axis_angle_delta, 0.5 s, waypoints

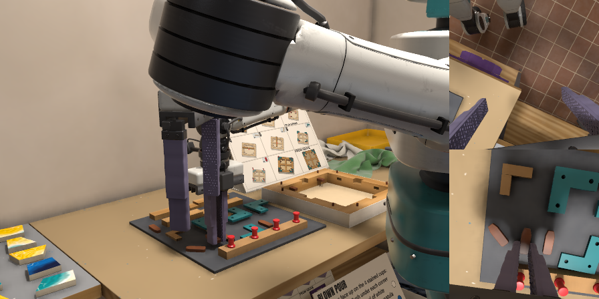R 482 -195 32, 0 0 -100, -58 -82 0, 15. L 405 151 241, 0 0 -100, 0 100 0, 128. Base. Camera 206 727 458, 26 -94 -23, -97 -26 -2

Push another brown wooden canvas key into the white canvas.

right position: -1.2 -2.8 5.9; rotation: 0.08 -0.09 0.99 6.8; gripper: 0.0
left position: 0.0 0.0 0.0
base: 0.0 0.0 0.0
